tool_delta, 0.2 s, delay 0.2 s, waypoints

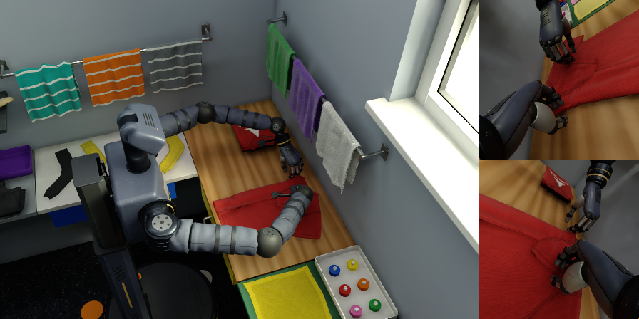R 211 1560 1221, 0 100 0, 3 0 100, 22, tips 15 28 124, 21 65 125, 4 66 125, -13 66 122, -27 68 109. L 200 1557 1396, 0 100 0, -62 0 78, 23, tips 15 -28 124, 21 -66 125, 4 -66 126, -12 -65 122, -28 -67 109. Base. Camera 2397, 0 73 69, 100 1 0

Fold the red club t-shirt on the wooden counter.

R499500488499500500499t500500500i500501500m500500500l500500500 L516499485500500500501t500500500i500499501r500500500l500500500 B500500500
